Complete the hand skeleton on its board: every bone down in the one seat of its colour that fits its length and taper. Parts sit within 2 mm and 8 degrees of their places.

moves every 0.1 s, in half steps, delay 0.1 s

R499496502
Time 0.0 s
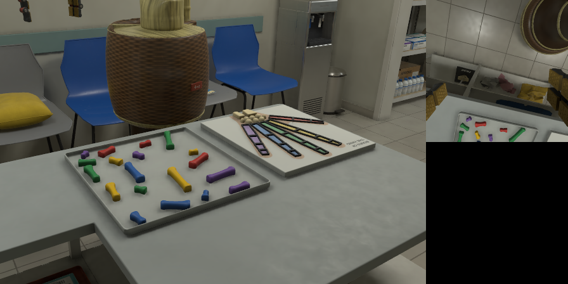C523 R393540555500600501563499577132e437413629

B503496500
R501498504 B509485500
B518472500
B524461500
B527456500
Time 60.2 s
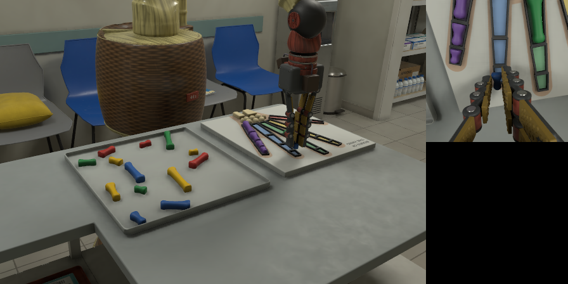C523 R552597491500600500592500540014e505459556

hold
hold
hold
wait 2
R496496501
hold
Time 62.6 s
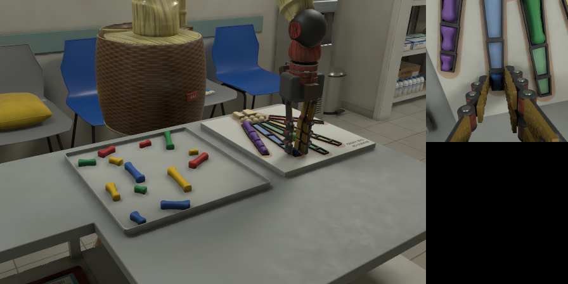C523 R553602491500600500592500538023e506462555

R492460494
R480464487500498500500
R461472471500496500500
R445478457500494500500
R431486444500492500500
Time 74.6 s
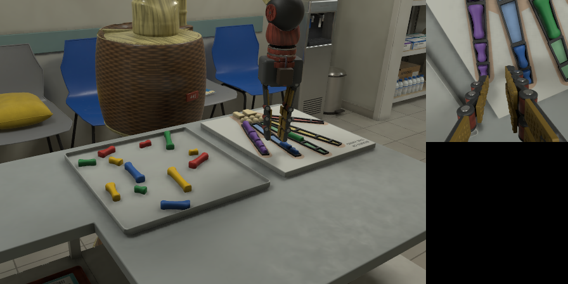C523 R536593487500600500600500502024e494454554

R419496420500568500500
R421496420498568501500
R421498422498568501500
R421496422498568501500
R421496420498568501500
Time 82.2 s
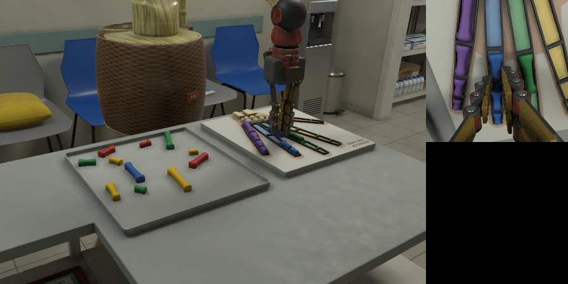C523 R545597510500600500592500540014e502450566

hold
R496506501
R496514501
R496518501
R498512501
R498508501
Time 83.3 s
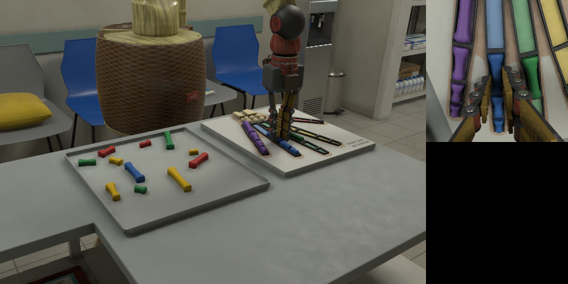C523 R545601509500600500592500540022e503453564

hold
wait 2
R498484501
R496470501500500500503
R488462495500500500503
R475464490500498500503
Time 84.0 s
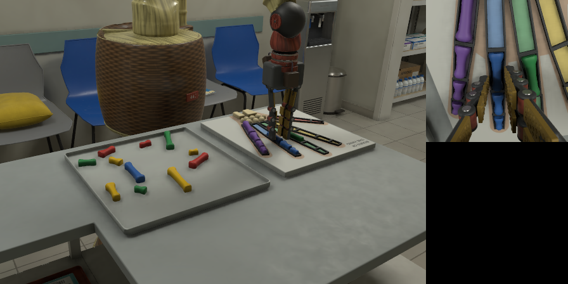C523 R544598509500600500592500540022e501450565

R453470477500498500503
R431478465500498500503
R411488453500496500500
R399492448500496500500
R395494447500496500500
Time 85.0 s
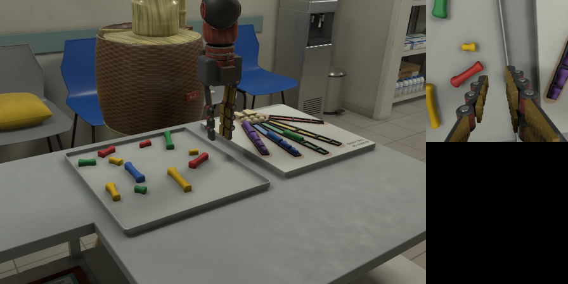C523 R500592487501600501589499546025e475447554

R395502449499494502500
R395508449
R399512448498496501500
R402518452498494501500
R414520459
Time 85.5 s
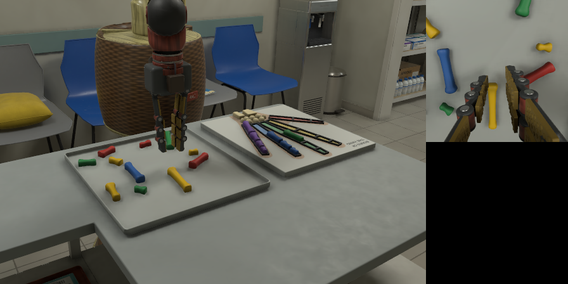C523 R476595474501600501587499550025e464451548

R432520469499498502500
R453514479499498502500
R472510489
R486502495
hold
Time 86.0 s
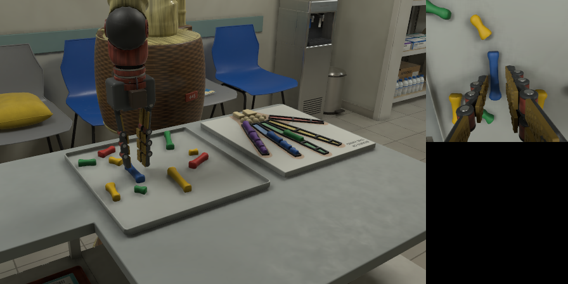C523 R459600466501600500585499552025e455458541

hold
hold
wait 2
R501496504
hold
R501496504
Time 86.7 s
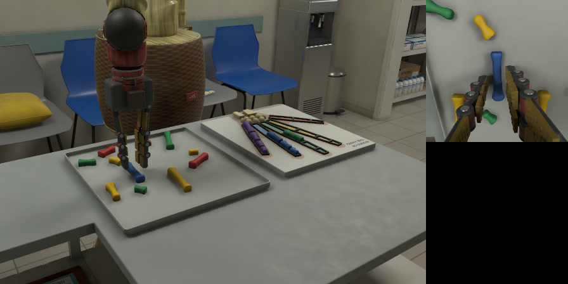C523 R459600466500600500585500552025e456458542

R501496504
hold
hold
R499506502
R499516502
R499520502
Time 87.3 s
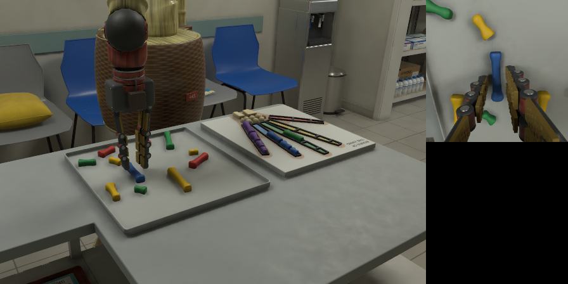C523 R459602466500600500585500552025e456459541

R501514502
R501504502
hold
R499496502500502500475
hold
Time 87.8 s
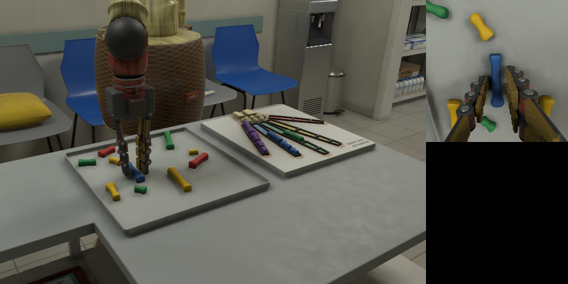C523 R459604466500600500586500551025e456461540

R501496502500500500500
hold
hold
hold
hold
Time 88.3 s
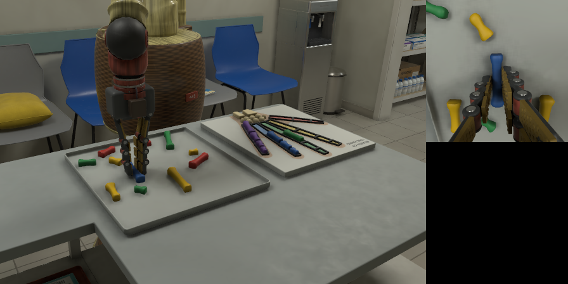C523 R459604466500600500586500552014e456461540

hold
hold
hold
R499478502
R501460504
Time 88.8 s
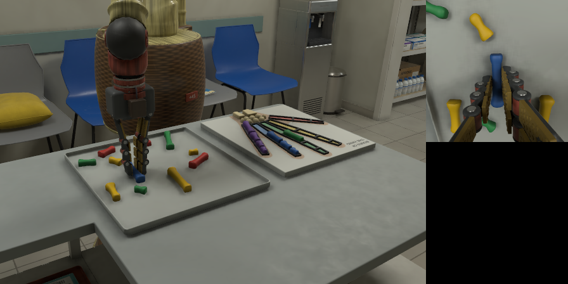C523 R459603466500600500586500551014e456460540

R509448510
R518450522
R536460534500502500500
R554472548
R570484560500504500500
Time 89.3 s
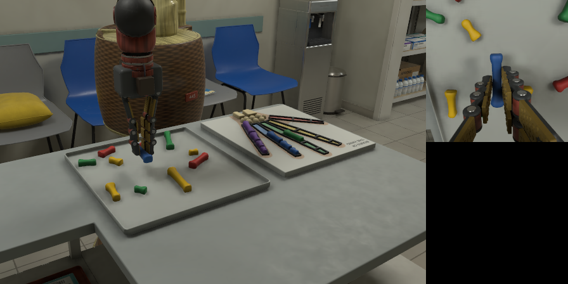C523 R465593471500600500586500551014e458452546

R578488568
R581492571502504499500
R581494571502504499500
R581496570501504498500
R581498571501504498500
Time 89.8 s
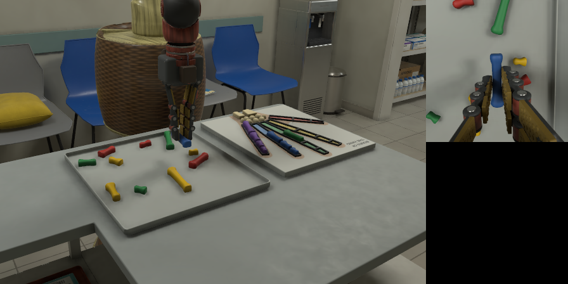C523 R488592490499600500588501547014e471444557

R582498573
R584494573499504498500
R581496571
R581496571502504499500
R581500571
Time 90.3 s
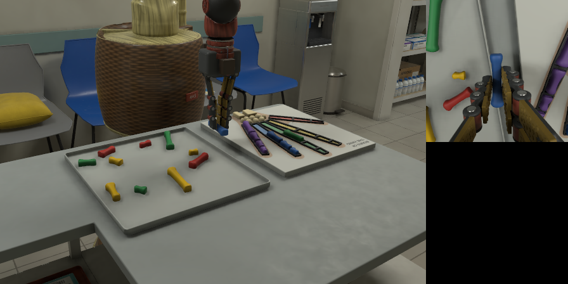C523 R510592508499600499590501544014e482440566

R583502569501504498500
R581508571
R579512570501504498500
R568514560
R554512548
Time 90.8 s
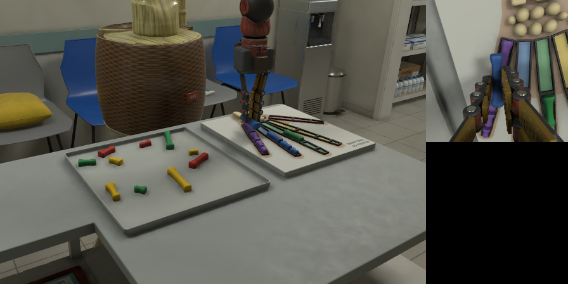C523 R530595525499600500591501542014e494440574

R535508532501502498500
R522506519
R508502508
hold
hold
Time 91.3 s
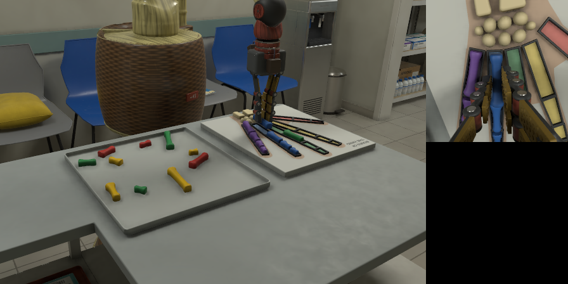C523 R536597530500600500591500541014e498441575

hold
hold
hold
R498496499
hold
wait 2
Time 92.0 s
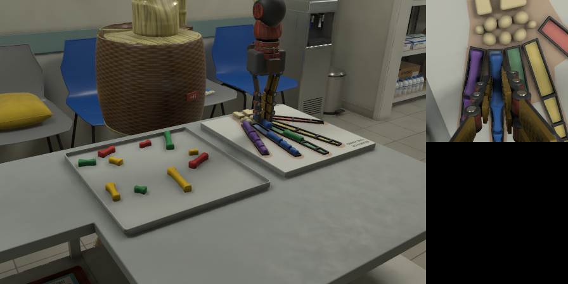C523 R536597530500600500591500541014e498441575

R496506501
R494516502
R496518501
R498512501
R499508502
R497506503500500500510
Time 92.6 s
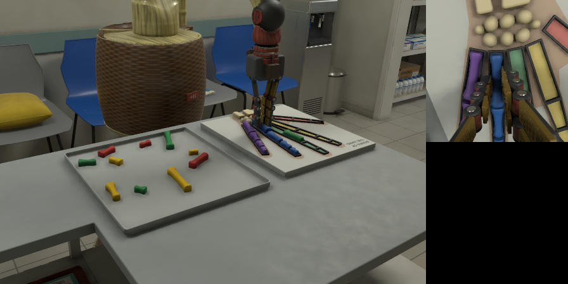C523 R536601530500600500591500541014e499444574

R499502502500500500508
hold
hold
hold
hold
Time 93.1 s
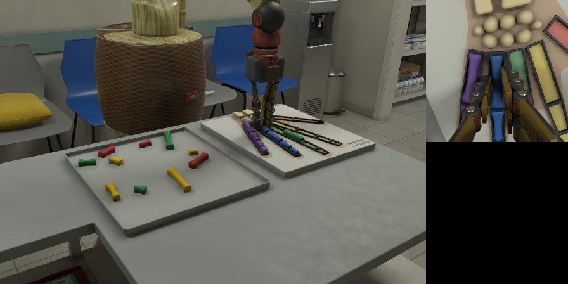C523 R536602530500600500591500541020e499444573

hold
hold
R498484501
R498470499500502500503
R492462492498508501500
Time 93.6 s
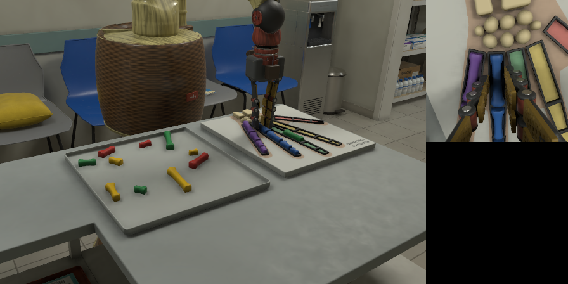C523 R536599530500600500591500540022e498443574

R480464480500516500500
R464470460500530500500
R449478439500546500500
R434488424500560500500
R426492416500566500500
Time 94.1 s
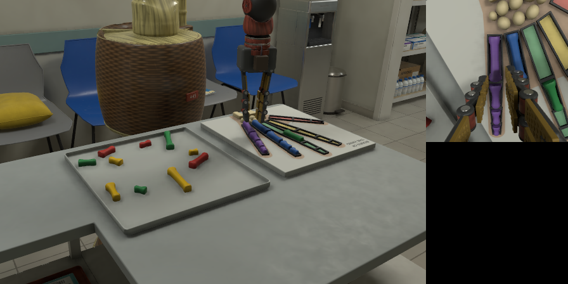C523 R525593518500600500600500509025e491440571

R423496413500568500500
R424496411498570501500
R423498413498570501500
R425496412498570501500
R425496412498570501500
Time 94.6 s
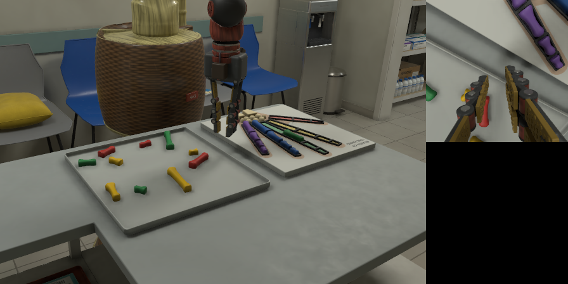C523 R505593494501600501585500447025e480445559

R425496412499570502500
R423496415499570502500
R425496414498570501500
R425502414498570501500
R425506412498570501500
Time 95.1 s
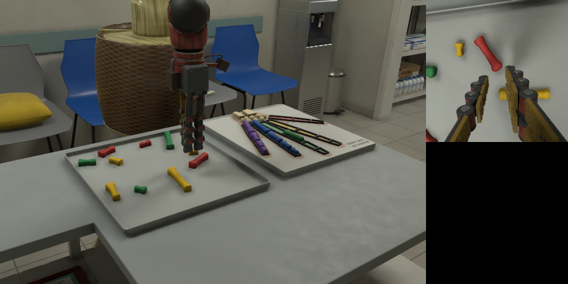C523 R487593473501600501542500409025e471451549

R425512414498570501500
R428516418498566501500
R438520430498558501500
R452520445498546501500
R467514463499532502500
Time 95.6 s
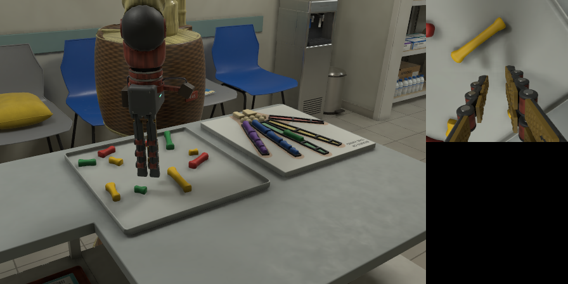C523 R468598451501600501481501402025e460467535

R480508479497520503500
R492502492
R498498501498502501500
hold
hold
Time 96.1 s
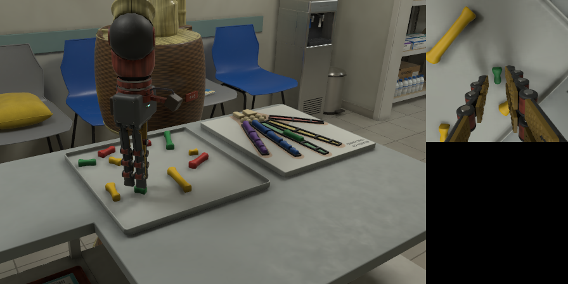C523 R465600447500600500472500404025e459470533

hold
hold
R503496503
R503496505
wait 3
R498506501
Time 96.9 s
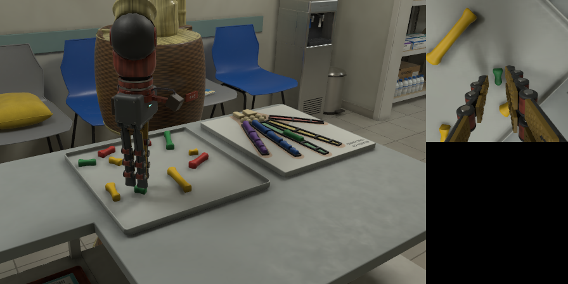C523 R465600448500600500472500404025e459470533

R498514501
R501518502
R501512502
R501506502
Re501504489
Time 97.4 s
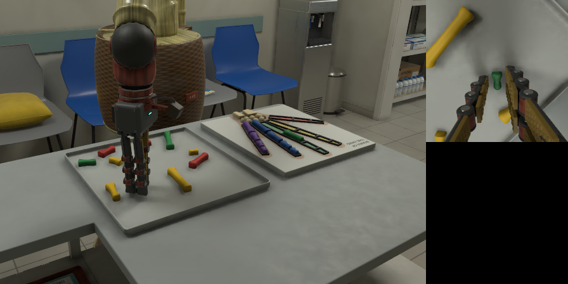C523 R465604447500600500472500404025e459473532

hold
R499496504500500500475
hold
hold
hold
hold
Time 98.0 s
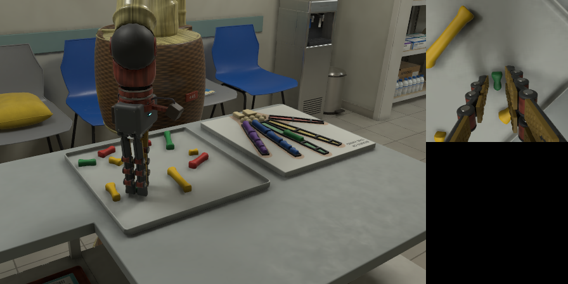C523 R465604447500600500472500404019e459472531

hold
hold
hold
hold
hold
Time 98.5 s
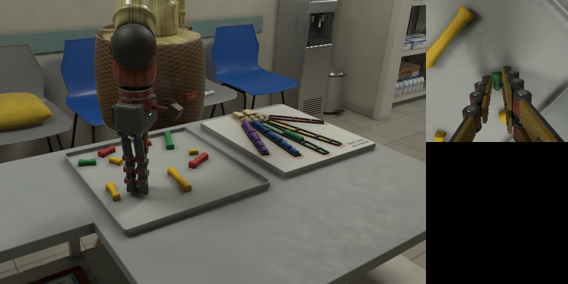C523 R465604447500600500472500404014e459472531

hold
hold
R501478502
R501460504500498500500
R510446508498492501500
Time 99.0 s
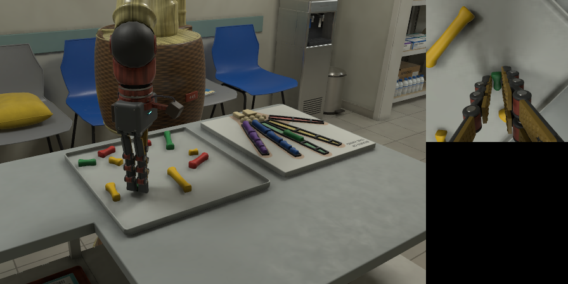C523 R465601447500600500473500404014e459470532

R523452515500484500500
R545460523500470500500
R567472534502456499500
R586482543500444500500
R595488547500438500500
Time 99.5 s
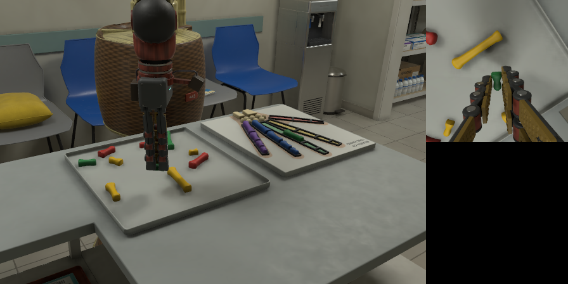C523 R479592454500600500505500400014e466461538

R598492550500434500500
R598494550502432499500
R598496550502432499500
R600496548502434499500
R600496550500434500500
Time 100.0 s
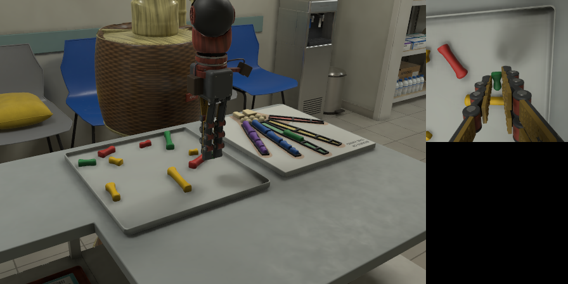C523 R506592466499600500561501421014e480458544

R600496550499434498500
R600496550499434498500
R598496550502434499500
R598496550502432499500
R600498550500432500500
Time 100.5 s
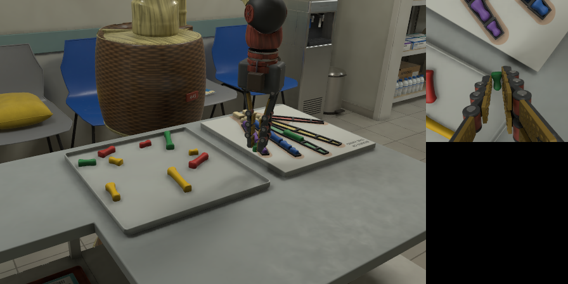C523 R532592478499600500596501471014e494457551

R600500550499434498500
R600502550499434498500
R598506548499434498500
R595510547500436500500
R582512542500446500500
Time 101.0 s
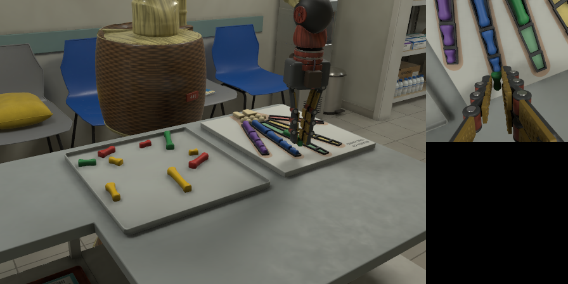C523 R556594489499600500597501526014e505459555

R565512534499456498500
R544508524501468498500
R525504516501480498500
R510500508
hold
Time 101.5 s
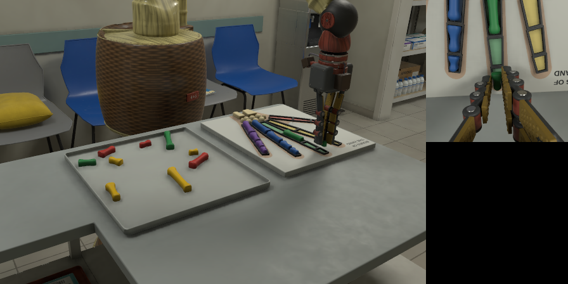C523 R570597495500600500584500554014e514464559

R498496501
hold
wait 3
R496496501
hold
hold
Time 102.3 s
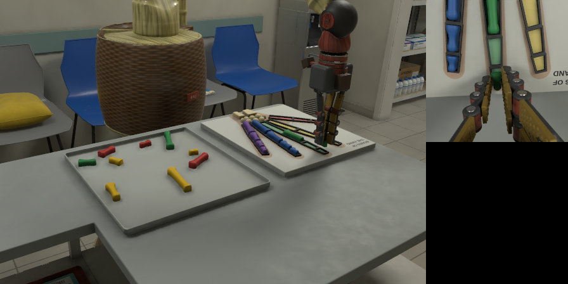C523 R570597495500600500584500554014e514464559

R498498501
hold
R498502501
R501508502
R499514502
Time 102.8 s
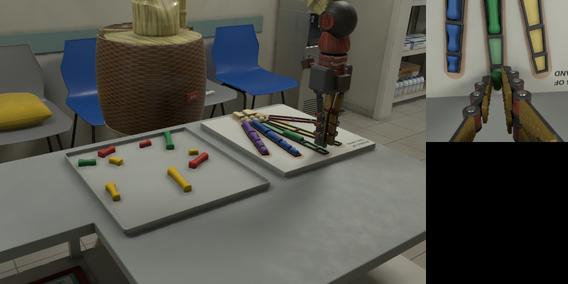C523 R570598495500600500584500554014e514465558

R499514502
R499512502
R499508502
R499502502498500501510
R499498502500500500508
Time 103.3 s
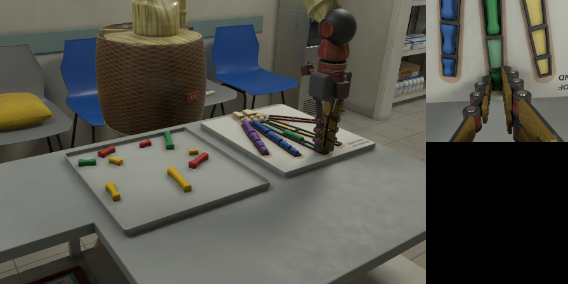C523 R570601495500600500584500554014e515467558

hold
R498498501500500500500
hold
hold
hold
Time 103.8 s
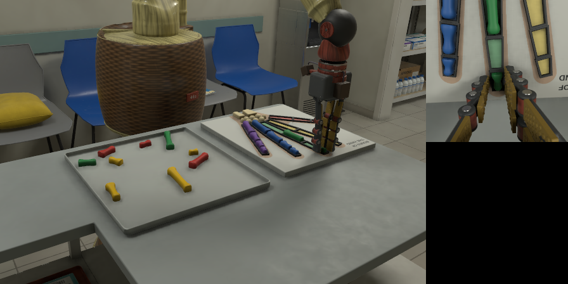C523 R570602495500600500584500554022e515467557

hold
R499482502
R496468501500498500505
R487460499
R471464500500494500500
R448470493500488500500
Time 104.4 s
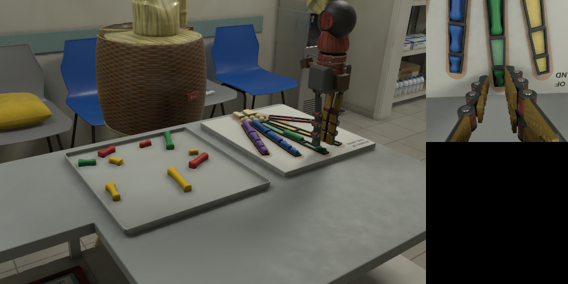C523 R567595495500600500583500556027e513462559

R425478491500482500500
R403486487500478500500
R391492486500476500500
R386496485501474502500
R386496485501474502500
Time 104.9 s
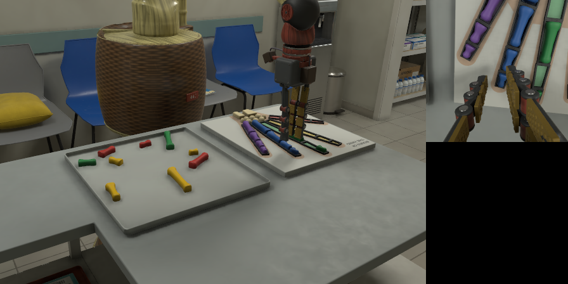C523 R543593492501600500570499571027e499453557

R388496484499474502500
R387496487499474502500
R387496489501474502500
R387496487501474502500
R388496484499474502500
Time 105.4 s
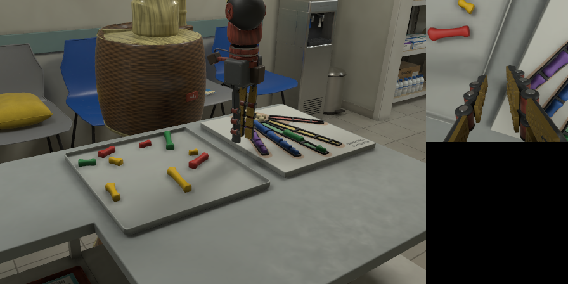C523 R513593488501600500551499586027e484448555

R387496487499474502500
R387496489501474502500
R389496486501474502500
R389496486499474502500
R387498487499474502500
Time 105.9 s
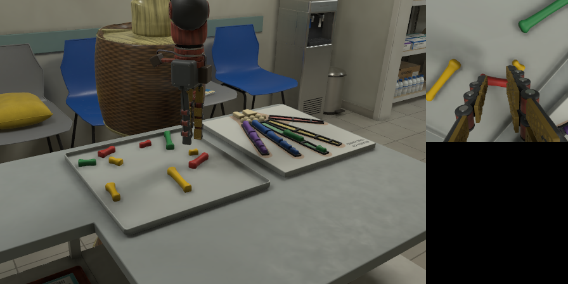C523 R486593484501600501531499595027e471446553

R387496487499474502500
R387496487501474502500
R387500487501474502500
R389506486499474502500
R389514488499474502500
